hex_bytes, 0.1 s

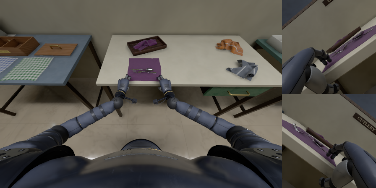R 139 570 463, -13 71 69, -13 -70 70, 60, tips 15 9 124, 24 84 125, 6 85 126, -10 40 66, -21 39 60. L -94 569 466, 12 71 70, -11 71 -70, 60, tips 15 -9 124, 24 -85 125, 6 -84 125, -10 -40 66, -21 -39 60. Base. Head 0 57. Camera 1401, 0 84 54, 100 0 0

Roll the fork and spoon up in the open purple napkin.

8007ED8188008008005FA8008008008008008008008008008008008008008008008028128128008008005ED800800800800800800800800800800800800800800800800800800800800
